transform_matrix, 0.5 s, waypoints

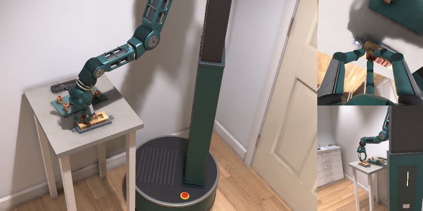R 394 323 855, -1 0 -100, -80 -60 1, 26, tips 0 -24 153, 17 10 152, -17 10 152. Base. Camera -36 1552 2005, 7 -76 -64, -99 -13 4
matrix: 0.604 -0.797 -0.008 0.394 -0.797 -0.604 -0.001 0.323 -0.004 0.007 -1.000 0.855; gripper: 0.026; thumb: 0.000 -0.024 0.153; index: 0.017 0.010 0.152; middle: -0.017 0.010 0.152
base: 0.000 0.000 0.000

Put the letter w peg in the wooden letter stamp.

matrix: 0.350 -0.936 0.042 0.407 -0.936 -0.347 0.063 0.325 -0.044 -0.062 -0.997 0.883; thumb: 0.000 -0.023 0.153; index: 0.018 0.011 0.152; middle: -0.019 0.011 0.152
